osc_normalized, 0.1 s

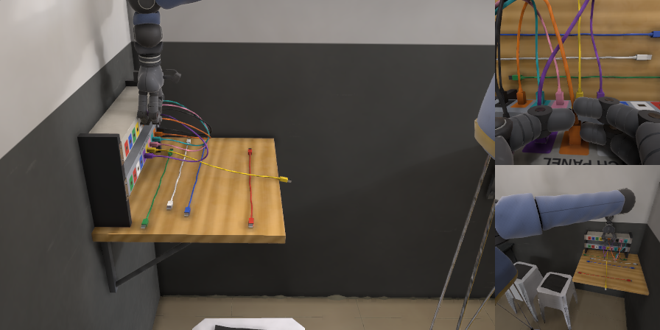R 878 -626 1058, 4 -7 -100, 8 99 -7, 1, tips 0 -15 158, 15 5 159, -15 13 160. Base. Camera 593 594 1557, 0 -88 -47, -100 -1 1

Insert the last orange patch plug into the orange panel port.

[0.000, 0.000, 0.000, 0.000, 0.000, 0.000, 0.71, 0.000, -0.014, 0.006, 0.000, 0.012, 0.006, 0.000, 0.011, 0.006, 0.000, 0.000, 0.000]
